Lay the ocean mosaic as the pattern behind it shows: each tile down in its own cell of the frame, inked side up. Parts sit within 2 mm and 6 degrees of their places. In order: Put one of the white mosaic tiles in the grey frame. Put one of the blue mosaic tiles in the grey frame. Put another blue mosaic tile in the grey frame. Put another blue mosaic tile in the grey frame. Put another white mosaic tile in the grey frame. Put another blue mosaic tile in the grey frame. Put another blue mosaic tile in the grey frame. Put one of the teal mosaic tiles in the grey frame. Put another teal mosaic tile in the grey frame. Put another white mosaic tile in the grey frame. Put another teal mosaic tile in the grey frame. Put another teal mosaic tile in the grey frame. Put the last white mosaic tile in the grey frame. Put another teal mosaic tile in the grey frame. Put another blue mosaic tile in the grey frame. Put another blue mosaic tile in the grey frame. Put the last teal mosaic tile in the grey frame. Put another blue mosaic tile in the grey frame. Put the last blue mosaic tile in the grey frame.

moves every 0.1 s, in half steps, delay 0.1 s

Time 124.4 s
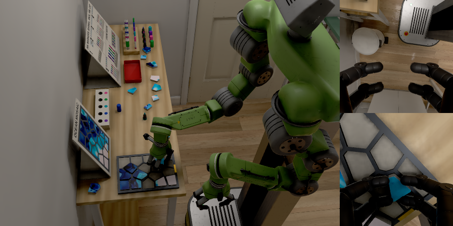C548 R501820461500600500559500581015t518483630i518514630m482513631r482486631e569758497 L549792401500600500598500522040t519528631i518472630m482472631r482528630e622755406

R500506500i500494496m500496498r500505498
Rt500501500i500498499m500499499r500502499
Rt500499500i500501500m500501500r500499500
Ri500501500m500501500
Rt500498500i500502500m500502500r500498500
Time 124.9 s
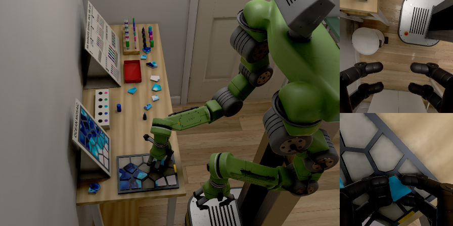C548 R501821461500600500559500581018t518481630i518515630m482514630r482485631e569758497 L549792401500600500597500522040t519528631i518472630m482472631r482528630e622755406

Rt500497500i500503500m500503500r500497500
Rt500497500i500504500m500504500r500497500
Rt500499500m500504500r500496500
Rt500501500m500504500
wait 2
R502492499
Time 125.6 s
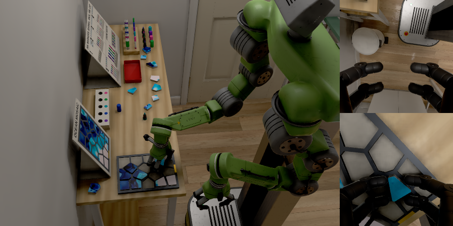C548 R501821461500600500559500581023t518480630i518519630m482520631r482480631e569758497 L549792401500600500597500522040t519528631i518472630m482472631r482528630e622755406

R502484501
R501474502
R499468502500504500500t500498500i500503500m500502500r500497499
R485460514500516500500t500496500i500505500m500504500r500495499
R471458532499530498500t500496501m500504500
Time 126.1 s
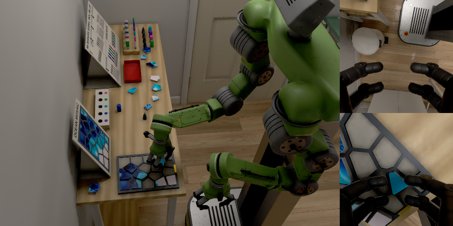C548 R500814462500600500563500578028t518478630i518522630m482522631r482478630e568756497 L550792401500600500597500522040t519528631i518472630m482472631r482528630e622755406

R452464554499542498500
R440474571500550500500
R437484583500552500500
R442490587502554499500
R451494591502554501500
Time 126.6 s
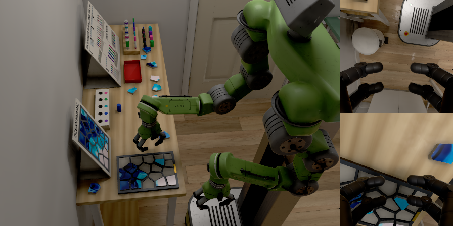C548 R485808481501600499590500543033t518475631i518524630m482524631r482475630e560754498 L549792401500600500597500522040t519528631i518472630m482472631r482528630e622755406

R459496595502552501500
R468498599502552499500
R475496604502554499500
R486496605502554501500
R494494605502552501500
